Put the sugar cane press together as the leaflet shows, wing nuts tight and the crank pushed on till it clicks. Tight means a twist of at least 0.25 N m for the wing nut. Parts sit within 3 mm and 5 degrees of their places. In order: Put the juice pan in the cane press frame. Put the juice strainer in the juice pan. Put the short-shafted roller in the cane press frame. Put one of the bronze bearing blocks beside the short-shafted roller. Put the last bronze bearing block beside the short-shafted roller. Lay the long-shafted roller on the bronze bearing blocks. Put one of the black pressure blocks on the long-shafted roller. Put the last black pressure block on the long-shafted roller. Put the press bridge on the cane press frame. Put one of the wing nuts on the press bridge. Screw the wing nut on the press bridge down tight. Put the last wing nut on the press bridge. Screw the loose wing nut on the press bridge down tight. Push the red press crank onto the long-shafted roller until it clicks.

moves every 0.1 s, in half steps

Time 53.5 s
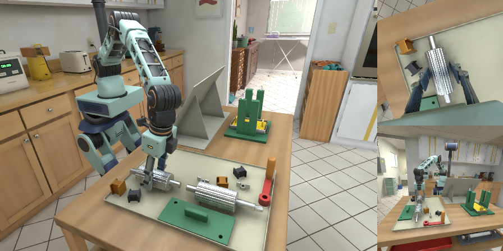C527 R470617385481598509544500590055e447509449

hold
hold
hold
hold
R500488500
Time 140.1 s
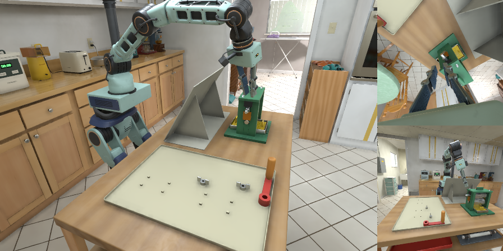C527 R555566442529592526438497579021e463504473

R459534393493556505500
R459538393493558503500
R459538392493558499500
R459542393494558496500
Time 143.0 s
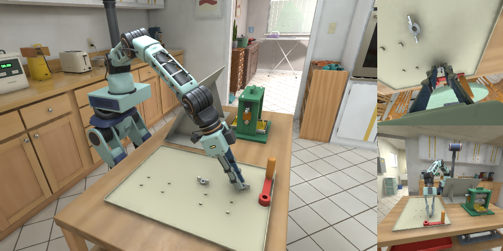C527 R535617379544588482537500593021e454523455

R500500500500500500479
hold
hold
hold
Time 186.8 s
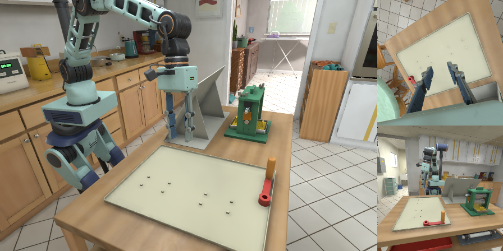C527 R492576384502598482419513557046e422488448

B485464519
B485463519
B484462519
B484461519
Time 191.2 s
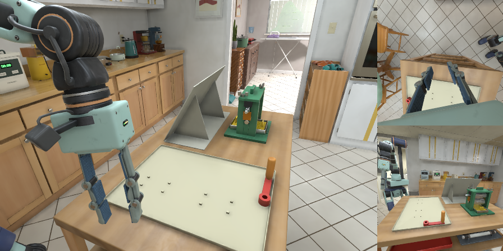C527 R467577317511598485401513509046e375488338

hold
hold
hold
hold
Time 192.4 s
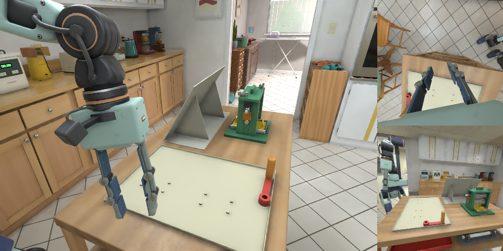C527 R475576320512598486401513502046e380488334

B506476526
B507474528
B507472531
B508469534
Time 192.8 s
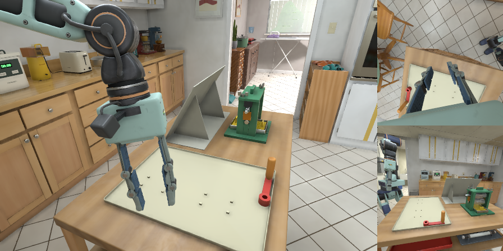C527 R483577325513598487401513493046e387488331

B509468535
B510466537
B510464539
B509463540
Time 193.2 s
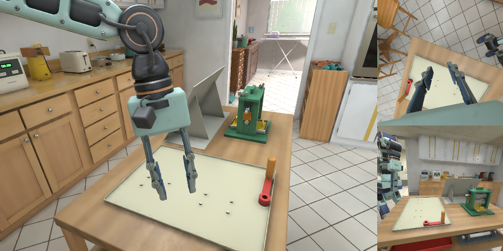C527 R493577332515598489403513481046e396488327

B510463541
B511462542
B511462542
B511461543
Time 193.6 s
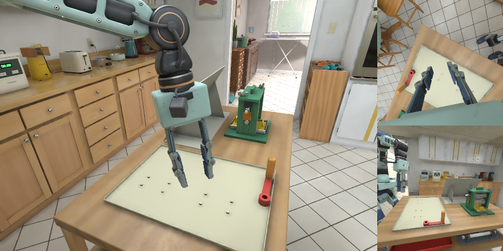C527 R502577342516598491406512469046e407488324

B510461543
B510461542
B510462541
B511462541
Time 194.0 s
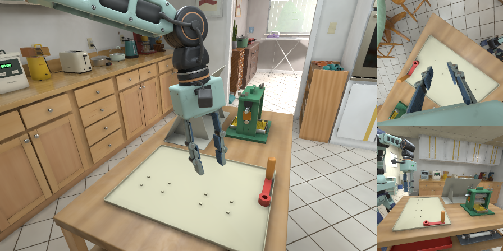C527 R511577352517598493411513457046e419488323

B511463541
B510464540
B509465538
B509467536
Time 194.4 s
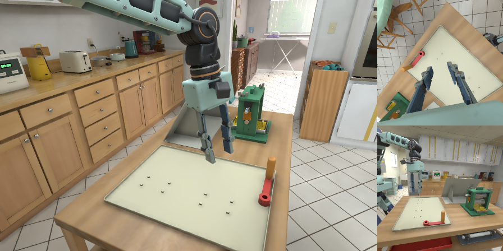C527 R517577362518598495416512448046e430488323

B509468535
B508470533
B507472531
B507474528
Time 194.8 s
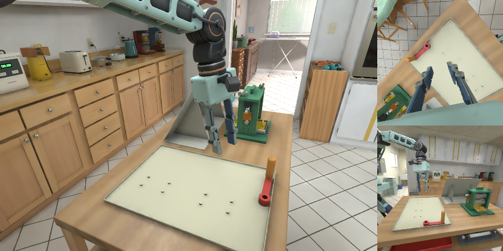C527 R522577373518598497422512439046e439488324

B506476526
B505479523
B505482520
B504484517
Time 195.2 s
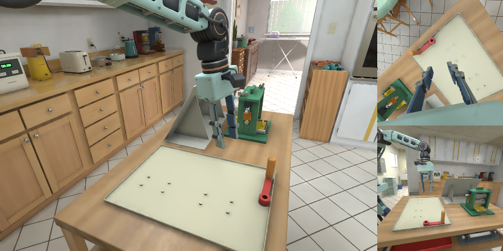C527 R524577379518598498426513434046e445488325

B503487515
B502490511
B502493508
B501495505
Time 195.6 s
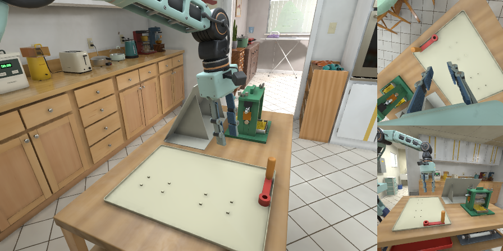C527 R525577383518598499428513431046e449488326

hold
hold
hold
hold
R502502499
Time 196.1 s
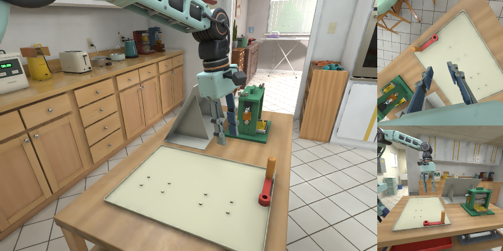C527 R525577383518598499429513431046e449488326

R508506494498494501500
R520512485496488502500
R536526472493478503500
R553538460488470503500
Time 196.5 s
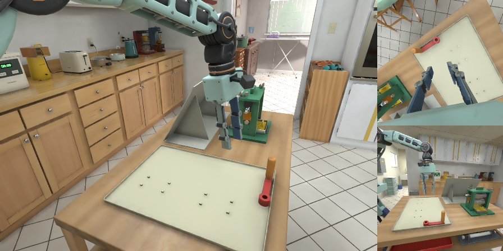C527 R528579380518598498433510426046e452491325

R564550451489468505500
R571558446491468504500
R567560448493474503500
R556558457494482500500
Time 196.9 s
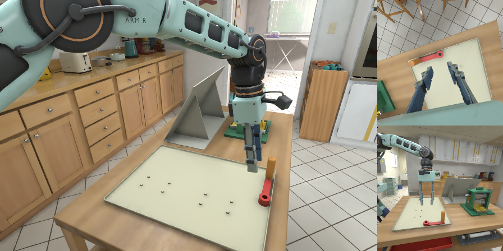C527 R544592368515599493454501411046e464502323

R538546473497492499500
R525532483
R513518490
R505510496
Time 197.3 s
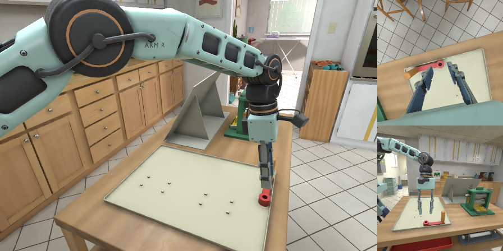C527 R550599364516599493457500410046e468507323

R500504500
hold
hold
R500500500500498500500
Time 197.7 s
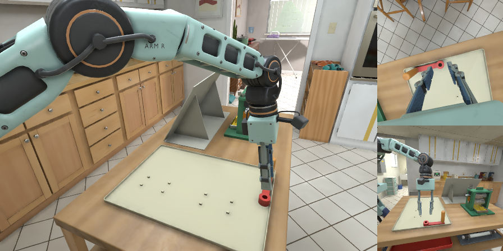C527 R550600363516598493457500410046e468508323

R500500500
hold
R500502500
R501512502
R502528504
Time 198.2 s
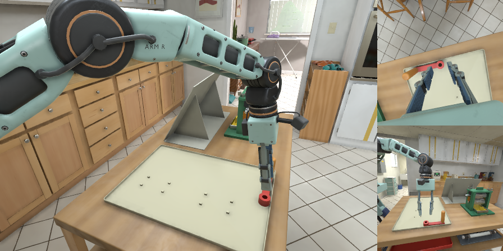C527 R550601364516598493458500409046e468508323

R502544506
R500554504500502500500
R499548503
R501536502
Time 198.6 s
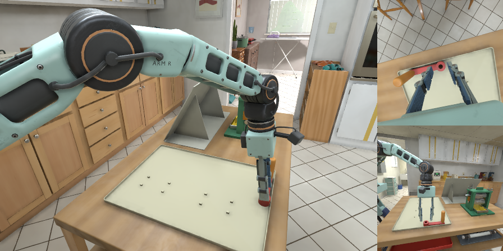C527 R550611364516599493457500410046e470513324

R502528499
R502522499
R499512498
R500504500
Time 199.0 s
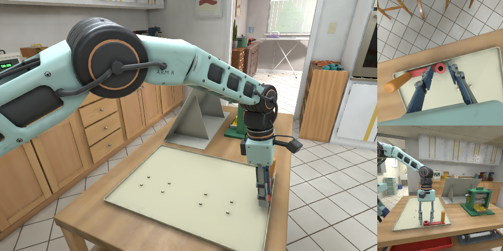C527 R551616364516599493457500410046e471515325

hold
R500500500500500500476
hold
hold
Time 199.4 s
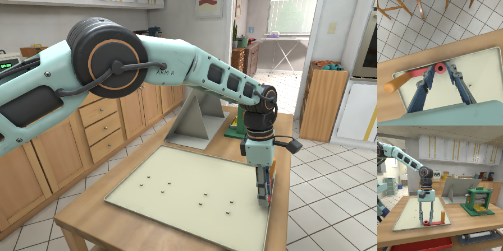C527 R551616364516598493457500410034e471515325

hold
hold
hold
hold
hold
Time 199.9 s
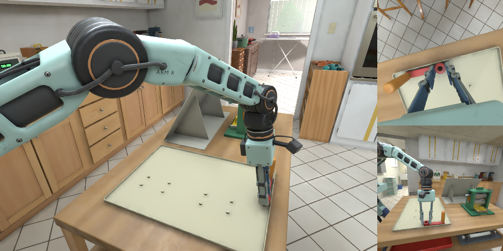C527 R551616364516598493457500410031e471515325

R501488502
R501474502
R501456502
R500446504504504498500
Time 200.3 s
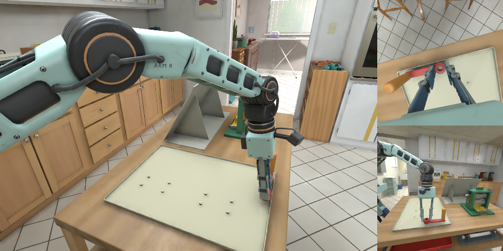C527 R551610365516598493457500410031e470513325

R501440519514518496500
R502440536524532496500
R502452540532540498500
R501468539534544499500
